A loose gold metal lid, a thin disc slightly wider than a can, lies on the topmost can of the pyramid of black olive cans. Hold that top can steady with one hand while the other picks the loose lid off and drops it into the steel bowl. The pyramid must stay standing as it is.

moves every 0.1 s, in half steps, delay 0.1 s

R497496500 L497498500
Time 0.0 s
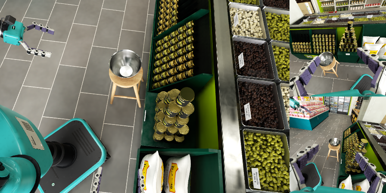C569 R492658248500538592599511495116e435561219 L412661373586551507514491401116e343551319

R505496506 L513492497
R517496517502502499500 L535484491501502502500
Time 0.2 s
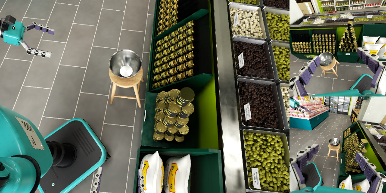C569 R492658248500538592599511495116e435561218 L412661373586551507514491401116e343551319

R537498531506504498500 L567472483501504502500
R552498542507506496500 L593464476503506503500
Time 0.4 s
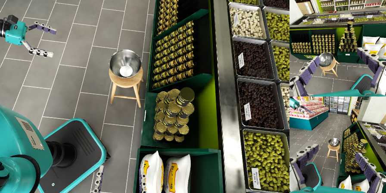C569 R494658250501538593599510495116e435562219 L415660373586551507513492401116e343551317

R563498549507508496500 L613458472503508503500
R564498553507508496500 L622456470503508503500
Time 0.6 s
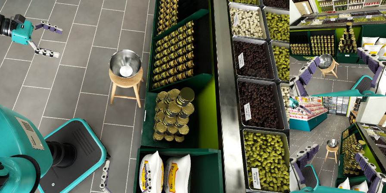C569 R499658254503535594599510494116e438563220 L424657371585553506511492401116e342551312

R566498556507508496500 L623456469501508502500
R565496558509508495500 L623458469501508502500
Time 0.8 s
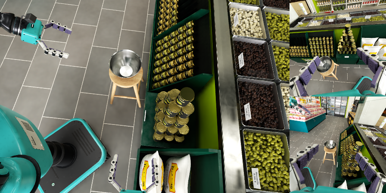C569 R505658259505533594599509492116e441564221 L436654368584554504509493401116e341550309

R566496559509508495500 L626458469501508502500
R565496558509510495500 L626460469503508500500
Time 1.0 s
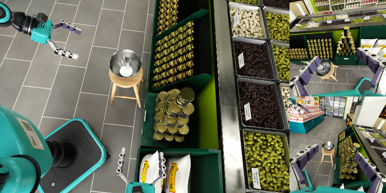C569 R511658264507531595599508490116e444566222 L447650365583555502507494400116e341550309

R565498558509510495500 L626462469503510500500
R563498559509510495500 L626462469503510500500
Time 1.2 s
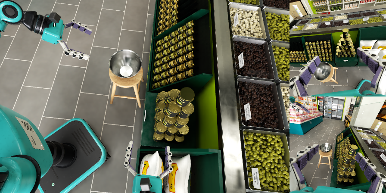C569 R517658269510528595599507488116e448568224 L458647363583556501504495400116e343550310

R565498560509510495500 L629464469501510502500
R565496560506510495500 L629464469501508502500
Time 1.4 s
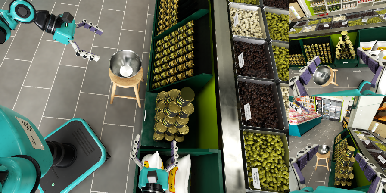C569 R523659275513526596599506485116e451570226 L470644360582557499501495400116e347551312

R563496562506508495500 L629466469501508502500
R562496560509508495500 L627468470501508502500
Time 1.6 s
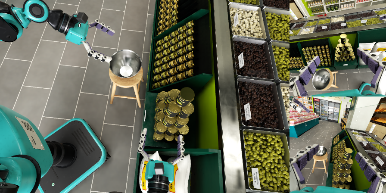C569 R529659280515524596598505483116e453572228 L482641357582558497499496400116e352551314

R560498562509510495500 L627470470503508503500
R563498562509510495500 L630470471504508502500
